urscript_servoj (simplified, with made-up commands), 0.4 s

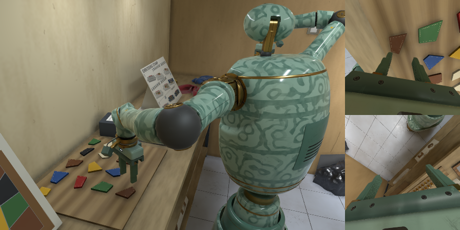R joints 29 135 -3 129 164 -94 53, 307 -362 311, 0 0 -100, 0 100 0, 110. L joints 87 121 -97 134 107 -85 -47, 221 488 63, 0 0 -100, 100 8 0, 50. Torso joints 279. Base. Camera -384 827 585, 69 -60 -40, -64 -77 4
right: servoj([0.5054, 2.3546, -0.0578, 2.2448, 2.8618, -1.6475, 0.9259])
right: rq_move(0)
left: servoj([1.5194, 2.1105, -1.7003, 2.3312, 1.8629, -1.4920, -0.8263])
left: rq_move(140)
set_torso([0.279])
set_base([0.000, 0.000, 0.0000])

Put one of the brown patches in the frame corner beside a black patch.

right: servoj([0.5071, 2.3564, -0.0571, 2.2437, 2.8645, -1.6496, 0.9255])
left: servoj([1.5399, 2.1950, -1.7650, 2.2697, 1.8330, -1.4470, -1.1194])
set_base([0.000, 0.000, 0.0001])
